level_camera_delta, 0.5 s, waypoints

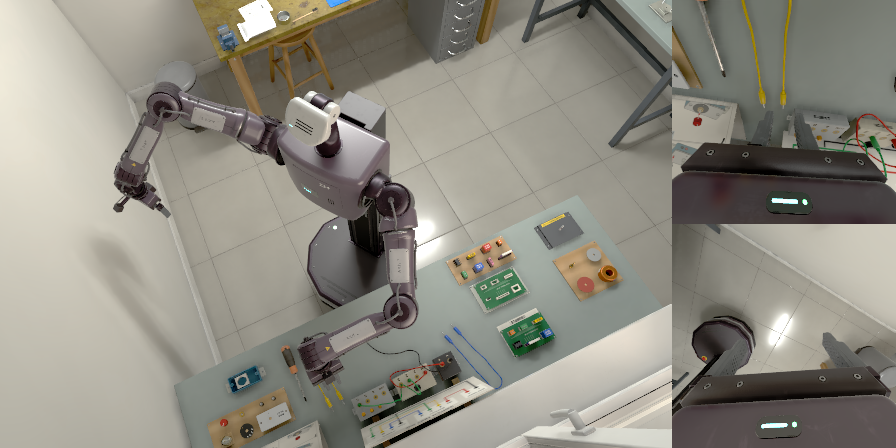R -806 1518 733, 0 100 0, -84 0 54, 110. L -158 1638 119, 19 90 -38, 88 2 48, 30. Base. Camera 1729, -8 92 39, 100 9 0

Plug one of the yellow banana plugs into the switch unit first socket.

R501500500500500500500 L498520494501495499500 B500500500
